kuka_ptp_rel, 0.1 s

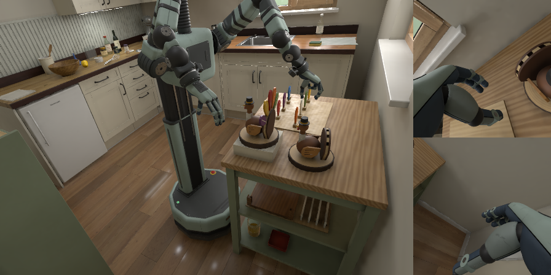R joints 156 -14 -41 128 -42 -1 -11, 453 -295 355, 0 0 -100, 100 0 0, 81, tips 13 -10 103, 18 89 104, 3 90 105, -11 90 102. L joints 131 7 26 97 44 -3 22, 577 195 257, -4 -4 -100, -85 -53 5, 43, tips 13 -11 105, 20 -66 106, 5 -67 105, -8 -34 55. Torso joints 811. Base. Camera 916 -750 699, -61 57 -55, 73 68 -11

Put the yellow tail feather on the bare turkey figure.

R: PTP_REL {A1 0.01, A2 -0.05, A3 0.03, A4 0.01, A5 0.01, A6 0.00, A7 0.04}
L: PTP_REL {A1 1.07, A2 3.35, A3 -2.34, A4 2.77, A5 -2.18, A6 2.65, A7 -2.94}
L: GRIP(42.8)
